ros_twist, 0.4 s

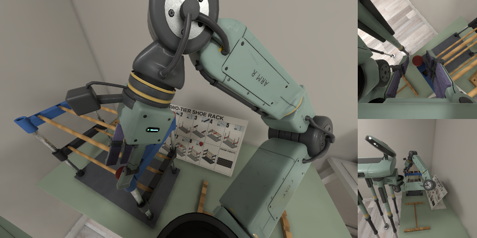R 307 168 412, -39 32 -87, 64 77 0, 41. Base. Camera 236 29 625, 72 26 -64, 34 -94 0

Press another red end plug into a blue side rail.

twist: {linear: {x: 0.004, y: 0.003, z: 0.017}, angular: {x: 0.00, y: 0.00, z: -0.02}}
gripper: {position: 0.041}
cmd_vel: {linear: {x: 0.000, y: 0.000}, angular: {z: 0.000}}
